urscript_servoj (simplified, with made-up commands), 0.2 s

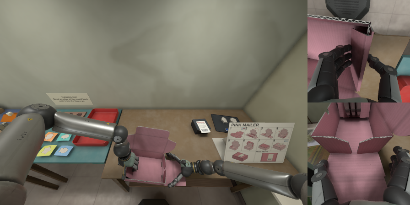R joints 31 55 -90 92 -10 31 114, 354 -97 33, 7 92 -38, 100 -7 2, 126, tips 0 -87 138, 23 86 139, 0 86 140, -23 86 140. L joints 81 33 -119 120 -64 -22 81, 355 148 90, -1 0 -100, 3 100 0, 33, tips 0 26 145, 23 -25 146, 0 -25 147, -23 -25 147. Torso joints 868. Base. Head 0 41. Camera 139 -1 802, 75 0 -66, 0 -100 0
right: servoj([0.5413, 0.9549, -1.5636, 1.5979, -0.1673, 0.5478, 1.9946])
right: rq_move(0)
right: set_thumb([0.000, -0.087, 0.138])
right: set_index([0.023, 0.086, 0.139])
right: set_middle([0.000, 0.086, 0.140])
right: set_ring([-0.023, 0.086, 0.140])
left: servoj([1.4222, 0.5826, -2.0684, 2.0887, -1.1107, -0.3789, 1.4201])
left: rq_move(187)
left: set_thumb([0.000, 0.026, 0.145])
left: set_index([0.023, -0.025, 0.146])
left: set_middle([0.000, -0.025, 0.147])
left: set_ring([-0.023, -0.025, 0.147])
set_torso([0.868])
set_base([0.000, 0.000, 0.0000])
set_head([-0.0001, 0.7220])

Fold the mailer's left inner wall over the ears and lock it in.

right: set_thumb([0.000, -0.088, 0.137])
left: servoj([1.4450, 0.5901, -2.0544, 2.1155, -1.1365, -0.3597, 1.4420])
left: rq_move(193)
left: set_thumb([0.000, 0.024, 0.144])
left: set_index([0.023, -0.023, 0.146])
left: set_middle([0.000, -0.024, 0.147])
left: set_ring([-0.023, -0.026, 0.147])
set_base([0.000, 0.000, 0.0002])
set_head([-0.0002, 0.7238])
